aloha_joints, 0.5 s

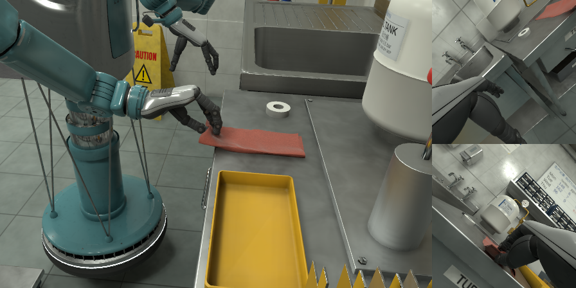R joints 38 92 -86 126 -65 -57 139, 431 -396 882, 71 1 -70, 70 0 71, 0, tips 15 39 125, 22 52 126, 4 54 126. L joints 68 5 -92 123 24 -115 103, 345 -35 863, 0 0 -100, -100 0 0, 96, tips 15 12 123, 21 -106 124, 4 -106 125. Torso joints 272. Camera 474 -1013 1241, -5 84 -54, 100 8 4
[1.179, 0.092, -1.604, 2.148, 0.415, -2.008, 1.792, 1.00, 0.015, 0.012, 0.123, 0.021, -0.106, 0.124, 0.004, -0.106, 0.125, 0.656, 1.603, -1.501, 2.191, -1.134, -0.997, 2.426, 0.00, 0.015, 0.039, 0.125, 0.022, 0.052, 0.126, 0.004, 0.054, 0.126, 0.272]

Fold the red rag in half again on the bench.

[1.179, 0.092, -1.604, 2.148, 0.415, -2.008, 1.792, 1.00, 0.015, 0.012, 0.123, 0.021, -0.106, 0.124, 0.004, -0.106, 0.125, 0.667, 1.629, -1.484, 2.217, -1.073, -0.946, 2.392, 0.00, 0.015, 0.047, 0.123, 0.021, 0.045, 0.123, 0.004, 0.050, 0.125, 0.272]
